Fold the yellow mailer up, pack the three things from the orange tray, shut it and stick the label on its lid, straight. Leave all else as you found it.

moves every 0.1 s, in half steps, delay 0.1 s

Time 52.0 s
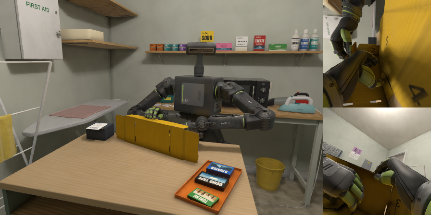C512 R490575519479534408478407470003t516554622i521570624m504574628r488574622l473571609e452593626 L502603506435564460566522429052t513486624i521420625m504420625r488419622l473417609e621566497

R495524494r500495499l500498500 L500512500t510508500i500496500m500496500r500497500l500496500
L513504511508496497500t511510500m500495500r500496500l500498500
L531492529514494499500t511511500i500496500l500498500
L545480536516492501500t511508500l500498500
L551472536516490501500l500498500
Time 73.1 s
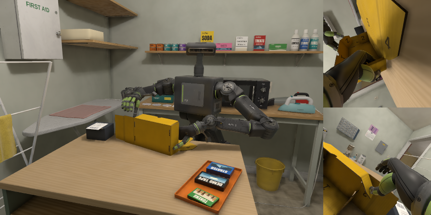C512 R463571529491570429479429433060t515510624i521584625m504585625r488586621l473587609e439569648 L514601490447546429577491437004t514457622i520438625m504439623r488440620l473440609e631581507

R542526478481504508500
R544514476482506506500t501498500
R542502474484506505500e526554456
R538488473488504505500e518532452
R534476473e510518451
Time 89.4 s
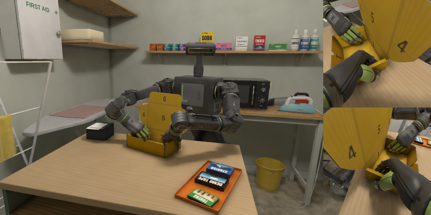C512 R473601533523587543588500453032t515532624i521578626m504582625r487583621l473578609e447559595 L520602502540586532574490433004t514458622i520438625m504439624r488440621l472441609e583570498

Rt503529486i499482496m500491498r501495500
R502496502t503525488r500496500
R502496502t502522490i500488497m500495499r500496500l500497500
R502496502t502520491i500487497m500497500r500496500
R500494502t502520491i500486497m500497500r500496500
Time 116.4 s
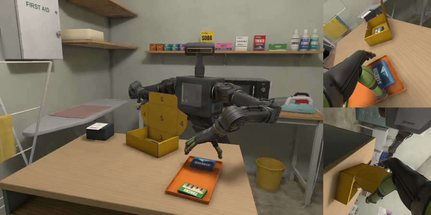C512 R482568558495548412600502495096t515483620i521607624m504612623r488612619l472609599e449562670 L544597461505598517591502459096t515521618i521386621m504385620r487384616l472388597e620555486

L500498504
hold
hold
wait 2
L498496504
hold
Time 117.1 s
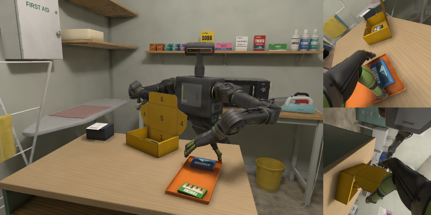C512 R482568558495548412600502495096t515483620i521607624m504612623r488612619l472609599e449562670 L544598461505599516591502459096t515521618i521386621m504385620r487384616l472388597e620555486

hold
hold
L500506502t500496503i500508504m500505503r500504503l500507505
L500512502
L500516502m500505503r500505503
L500514502t500495503m500505503r500506503
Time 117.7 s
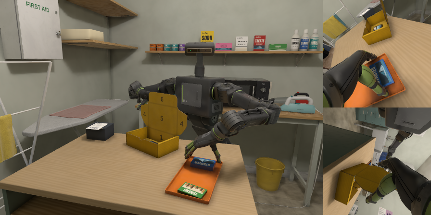C512 R482568558495548412600502495096t515483620i521607624m504612623r488612619l472609599e449562670 L544601461505599516591502459096t515517621i521396625m504390623r487389619l472395602e620556486

L500514502t500497501i500499500m500501500
L502512502t500492502i500502500m500502500
L502512502t500498501i500499500m500501500
L500512502i500498500m500502502
Lm500501501
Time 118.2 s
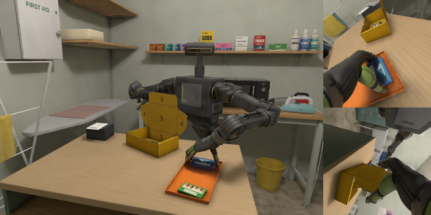C512 R482568558495548412600502495096t515483620i521607624m504612623r488612619l472609599e449562670 L544604461505599516591502459096t515512623i521395624m504393625r487393621l472395602e620557486

L500500502
Lm500501500
hold
Lt500495501i500505500m500505500r500506500l500504502
hold
Lt500501500i500501500m500505501r500505500l500502501
Li500497499m500506500r500506500l500499500
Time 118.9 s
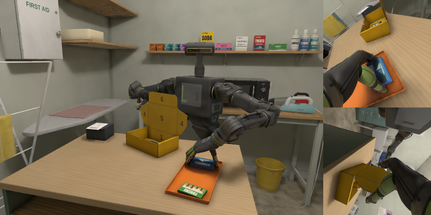C512 R482568558495548412600502495096t515483620i521607624m504612623r488612619l472609599e449562670 L544604461505599516591502459096t515511623i521400626m504397625r487398621l472399604e620557486

Lr500506500
Lm500505500r500506500
Lm500506500r500501500l500504502
Ll500504502
Lm500506500l500504502
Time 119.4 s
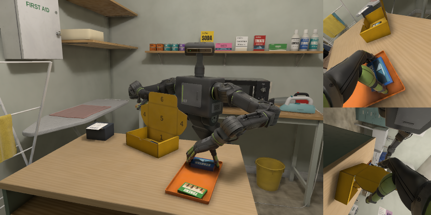C512 R482568558495548412600502495096t515483620i521607624m504612623r488612619l472609599e449562670 L544604461505599516591502459096t515514622i521399626m504403625r487403621l472402606e620557486

Lt500495502i500499500m500501501r500501500l500502501
Lt500489503i500502501m500502501r500502500
Lt500484504i500505501m500504500r500503501
Lt500484504m500505500
Lt500483504i500506501m500508500l500502501
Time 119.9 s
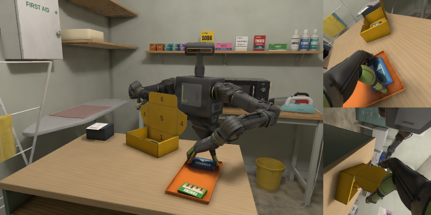C512 R482568558495548412600502495096t515483620i521607624m504612623r488612619l472609599e449562670 L544604461505599516591502459095t515512623i521400626m504403625r487403622l472404607e620557486

L500496502
L500472502r500502500
L497442506
L482428520500504500500e492478495
L465430533500510500500e479480492
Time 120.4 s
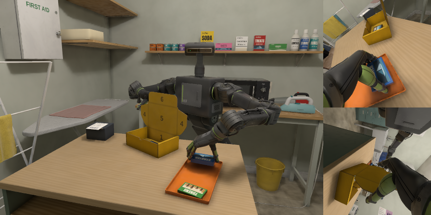C512 R482568558495548412600502495096t515483620i521607624m504612623r488612619l472609599e449562670 L541593463506599516590502457094t515512623i521402626m504405625r487404622l472406608e619554486

L446440549500514500500
L433454560500518500500
L427462565500520500500
L425468565500518500500
L425474563500518502500t499483504i500504501m500506500r501502500
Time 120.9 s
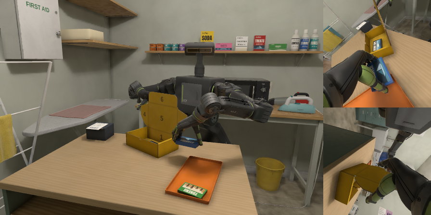C512 R482568558495548412600502495096t515483620i521607624m504612623r488612619l472609599e449562670 L525583477508598515583502444094t515512623i521402626m504405625r487404622l472406608e605553483

L425478563500518502500e431494494
L429484562500516500500e434492498
L433490560500516500500
L437496558500516502500
L441502555500514502500
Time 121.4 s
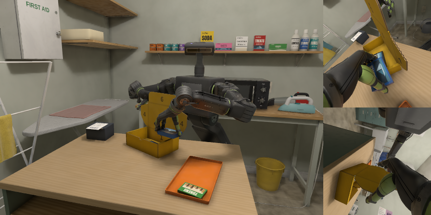C512 R481568558495548412600502495096t515483620i521607624m504612623r488612619l472609599e449562670 L505580494510599514573502431094t515512623i521401626m504404625r488404622l472406608e586552482

L444504553500512500500
L444504553500512500500
L444504553500514502500e437498515
L448504549500514502500e437496517
L469502531e463494511
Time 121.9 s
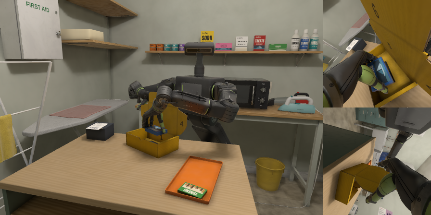C512 R481568558495548412600502495096t515483620i521607624m504612623r488612619l472609599e449562670 L489582509512598513563502422094t515512623i521401626m504404625r488404622l472406608e569553486

Le486496503
L504498500
hold
hold
hold
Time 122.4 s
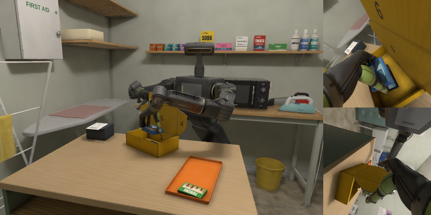C512 R481568558495548412600502495096t515483620i521607624m504612623r488612619l472609599e449562670 L488582509511599513563503422094t515512623i521401626m504404625r488404622l472406608e568552487

L502498500
L504498498
hold
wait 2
L502522504
L503548506t498483504m501506500r500503500
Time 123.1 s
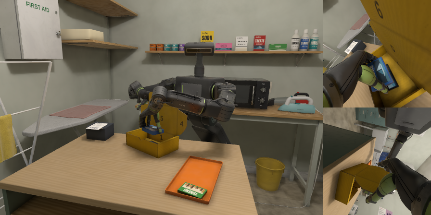C512 R481568558495548412600502495096t515483620i521607624m504612623r488612619l472609599e449562670 L488583509511599513563503422094t515512623i521401626m504404625r488404622l472406608e568553487

L502558504
L502552502
L502544500
L502534500
L502524502
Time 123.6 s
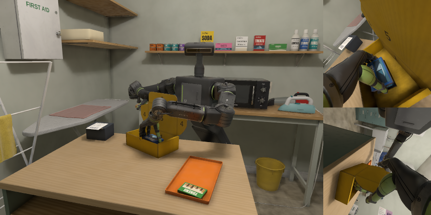C512 R481568558495548412600502495096t515483620i521607624m504612623r488612619l472609599e449562670 L488598509512599513563503422095t514512623i521401626m504404625r488404621l472406608e569560488

L502514502
L502506500
L502500500t500483504
hold
hold
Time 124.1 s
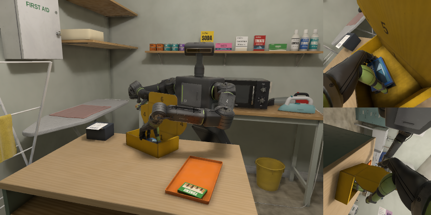C512 R481568558495548412600502495096t515483620i521607624m504612623r488612619l472609599e449562670 L488600509512599513563503422094t515512623i521401626m504404625r488404621l472406608e569562488

Lt500492502i500502500m500503500r500502500
L502496500t500501500i500499500m500500501r500499500
Lt500502499i500498499m500498500r500498500l500498499
Lt500504499i500494498m500495500r500496500l500496498
Lt500504498i500489496m500488499r500491500l500492496
L502492500i500487494r500491499l500490495
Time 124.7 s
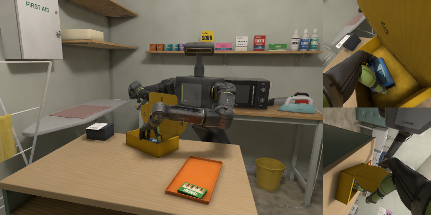C512 R481568558495548412600502495096t515483620i521607624m504612623r488612619l472609599e449562670 L488600509511599513563503422096t515516622i521400626m504400626r487401621l473406607e569562488

L502464500t500498501i500494498m500493499r500492499
L502432502
L502418502l499496497e492458495
L504422498
L514452475500486498500
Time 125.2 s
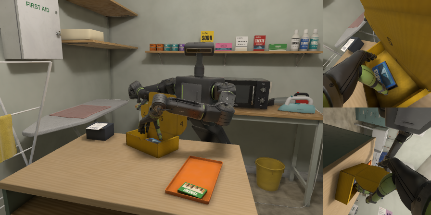C512 R481568558495548412600502495096t515483620i521607624m504612623r488612619l472609599e449562670 L488586509511599512563503422096t515515622i521393624m504391625r487391621l473396603e568554487

L522484454498470498500l499496498
L527500441498464500500
L529500441498464500500
L527500441496464498500l500499499
L527500441496464498500
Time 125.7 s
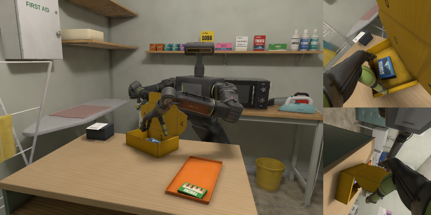C512 R482568558495548412600502495096t515483620i521607624m504612623r488612619l472609599e449562670 L494583496509599514582501443096t515515622i521393624m504391625r487391621l472394601e581553483

L527502443496466500500e547490492
L527502443496466500500l499497498
L527500443496464500500
L525498442496464498500
L525500442496464498500
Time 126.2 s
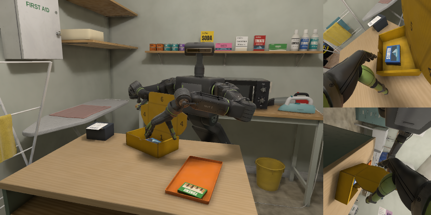C512 R482568558495548412600502495096t515483620i521607624m504612623r488612619l472609599e449562670 L501584478505599512597498477096t515515622i521393624m504391625r487391621l472396602e593551482

L525500442496464500500
L527500443496466500500
L527500443498466498500
L525502442496464498500
L525502442496464500500
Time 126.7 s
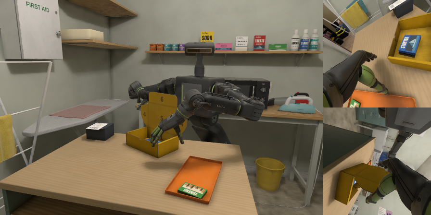C512 R482568558495548412600502495096t515483620i521607624m504612623r488612619l472609599e449562670 L508584462502599510599497510096t515515622i521393624m504391625r487391621l472396602e600550482

L525500442496464500500
L525500444496464498500e516486501
L525500444496464498500e512490501
L527502443496464498500e510496501
L529504443496466500500e512494501
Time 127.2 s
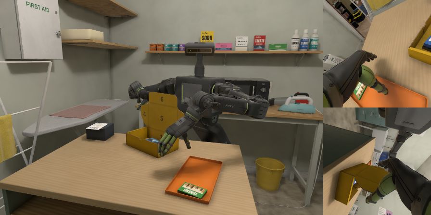C512 R482568558495548412600502495096t515483620i521607624m504612623r488612619l472609599e449562670 L514585447500600508592497540096t515515622i521393624m504391625r487391621l472396602e605548482

L529504443496466500500e508500501
L531502443496464498500e504502502
L531506445496464498500e502496500
L531508445496464498500
L530510447496466498500
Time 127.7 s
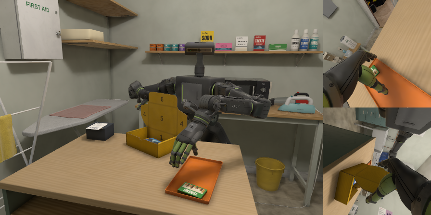C512 R482568558495548412600502495096t515483620i521607624m504612623r488612619l472609599e449562670 L523588429498600504571498571096t515515622i521393624m504391625r487391621l472396602e606548482

L528520451496468500500
L525536460496472500500
L516548477498484498500
L505552494498494498500
L500532500
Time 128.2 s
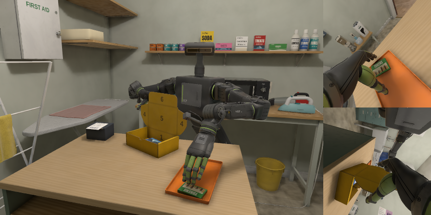C512 R482568558495548412600502495096t515483620i521607624m504612623r488612619l472609599e449562670 L528598420499600501555500584096t515515622i521393624m504391625r487391621l472396602e605551482

hold
L500496502
hold
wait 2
L500498504
L500496504
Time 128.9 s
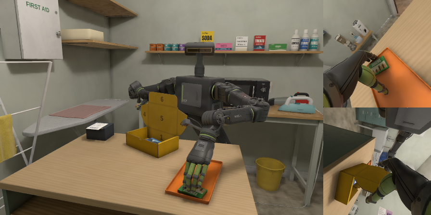C512 R482568558495548412600502495096t515483620i521607624m504612623r488612619l472609599e449562670 L528600420499600501555500583096t515515622i521393624m504391625r487391621l472396602e605552482

L500496504
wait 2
L500498502
L500504502
L500510502
L500512502
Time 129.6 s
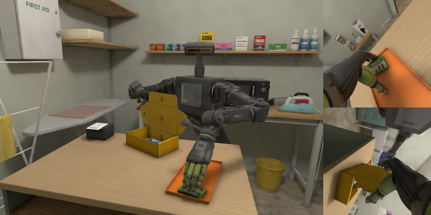C512 R482568558495548412600502495096t515483620i521607624m504612623r488612619l472609599e449562670 L527601420499600501555500583096t515515622i521393624m504391625r487391621l472396602e605552482

L500510502
L502506502
L502502502
L503500508
L505500516
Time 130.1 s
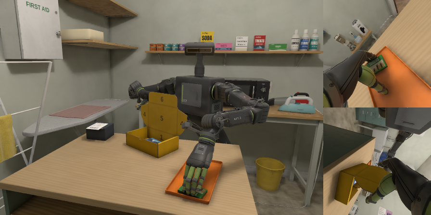C512 R482568558495548412600502495096t515483620i521607624m504612623r488612619l472609599e449562670 L527603420499600501555500583096t515515622i521393624m504391625r487391621l472396602e606553483

L508500517m500501500
L508500517
L508500517m500502500
L508500517
L505500512
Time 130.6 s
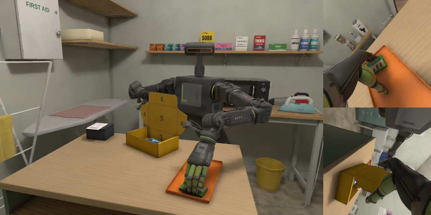C512 R482568558495548412600502495096t515483620i521607624m504612623r488612619l472609599e449562670 L529603424499600500555500583096t515515622i521393624m504391624r487391621l472396602e610553483

Li500499499
Lm500502500
Lm500503500
L500496500502500502500t500493502i500505501m500507501r500506501l500506503
L494478482502498504500t500487502i500513501m500511501r500512501l500510505
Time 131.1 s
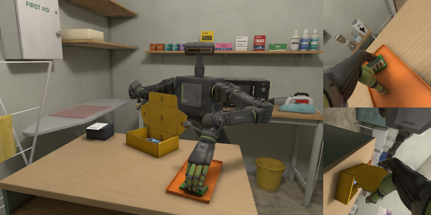C512 R482568558495548412600502495096t515483620i521607624m504612623r488612619l472609599e449562670 L529603425498600500555501583096t515514622i521395624m504392624r487391621l472396602e610553483

L491462463502496504500i500512501r500510501l500511505
L491472465502496504500t500490500i500508499m500514500r500513500
L494492476t500495500i500501499m500506501r500505500l499501501
L497500490500498502500t500495500i500503500m500506501r500505500
Lt500496500i500502500m500501500r500503500
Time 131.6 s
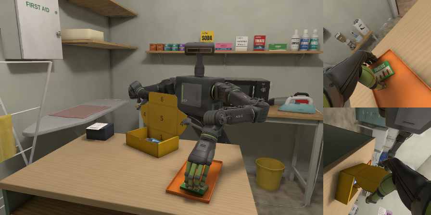C512 R482568558495548412600502495096t515483620i521607624m504612623r488612619l472609599e449562670 L527599418495600503553500585075t515498624i521408625m504408625r488407622l472409609e604552482

Lt500492501i500504501m500502500l500499500
Lt500497500i500501500
Lt501500500m500502500
L500506502t500502500
L500512502
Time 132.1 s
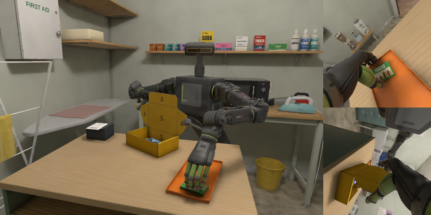C512 R482568558495548412600502495096t515483620i521607624m504612623r488612619l472609599e449562670 L527599418495600503552500585068t515494624i521411626m504410625r488410621l472410609e604553482

L500514502
L502514502
L502514502
L500512502
L500506502
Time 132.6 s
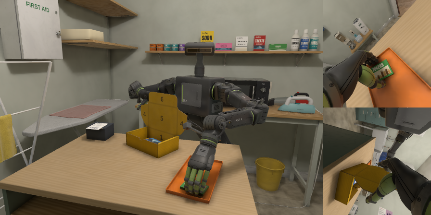C512 R482568558495548412600502495096t515483620i521607624m504612623r488612619l472609599e449562670 L527604418495600503552500585069t515495625i521411626m504411625r488410621l472410609e604554483

L500500502
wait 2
L502498504
L503500508
L505502510
L507502509
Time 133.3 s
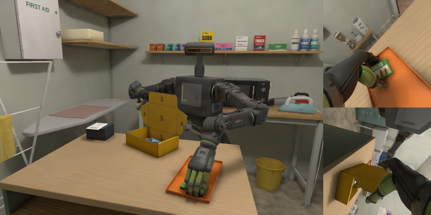C512 R482568558495548412600502495096t515483620i521607624m504612623r488612619l472609599e449562670 L528605418495600502552501585069t515495625i521411626m504411625r488410621l472410609e605555483

L507502509
L507502511t500498500i500501500
L505502510t500493500i500504500m500502500
Lt501490500i500506500m500504500
L502504504t500492500
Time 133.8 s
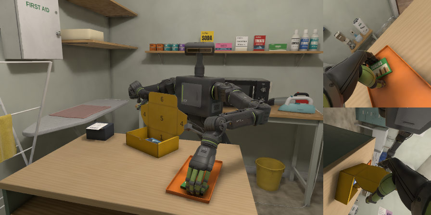C512 R482568558495548412600502495096t515483620i521607624m504612623r488612619l472609599e449562670 L529605420495600502552501585063t515491625i521414626m504411625r488410621l472410609e607554483

Lt500497500i500501500m500502500
Lt500501500i500498500
Lt500506500i500495500m500498500
hold
Lt500497500i500504500m500503501r500511500l500509500
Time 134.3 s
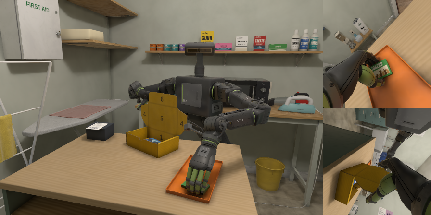C512 R482568558495548412600502495096t515483620i521607624m504612623r488612619l472609599e449562670 L529605420495600503552501585063t515490625i521412626m504413625r488410621l472410609e607554483

L502502502t501491499i500508499m500505500
Lt501488499i500509500m500506500
Lr500502500
Lt500489499i500506500m500504500l500502500
Li500507499r500502500l500503500
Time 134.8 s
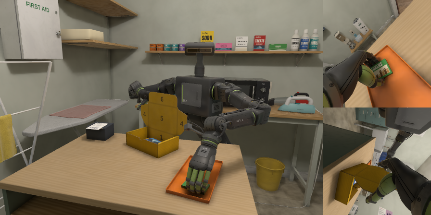C512 R482568558495548412600502495096t515483620i521607624m504612623r488612619l472609599e449562670 L529605420495600502553501585054t516487624i521419625m504418625r487418622l472421609e607554483

Lt500489499
Lm500503500
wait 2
L502478502
L500456504500502500500
L495442514500510500500
L488442529500518500500
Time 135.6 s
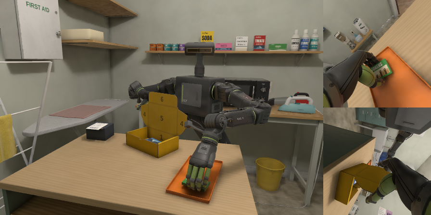C512 R482568557495548412600502495096t515483620i521607624m504612623r488612619l472609599e449562670 L529599421495600503554500584053t516487624i521419625m504418625r487418622l472422609e608552483

L481450540500528500500
L476464548500534500500
L476476552500536500500
L476478552500538500500t499488499
L476480552500538500500
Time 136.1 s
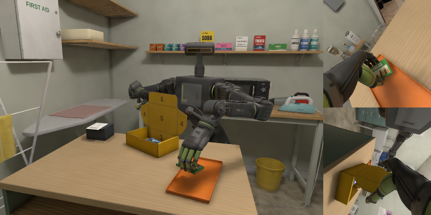C512 R482568558495548412600502495096t515483620i521607624m504612623r488612619l472609599e449562670 L523589432496600504576500566053t516487624i521419625m504418625r487418622l472422609e609550483

L475482554500536500500
L475484554500536500500
L475484554500538500500e488496497
L474484552500538500500e486494497
L475484554502536500500e484496497
